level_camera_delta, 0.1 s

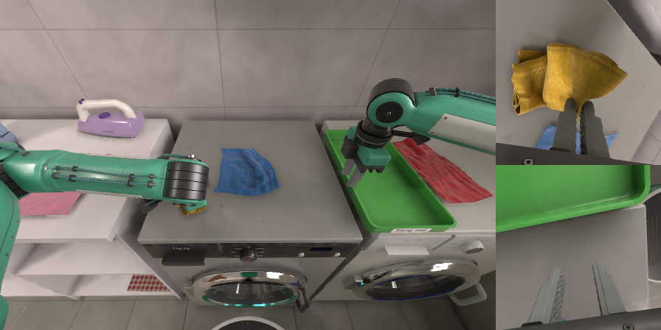R 265 391 348, 0 100 0, 0 0 -100, 30. L -157 443 353, -23 79 57, -30 -61 73, 5. Base. Head 0 45. Camera 511, 0 71 71, 100 0 0

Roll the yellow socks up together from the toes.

R500501500500500500500 L511517479507495503499 B500500500
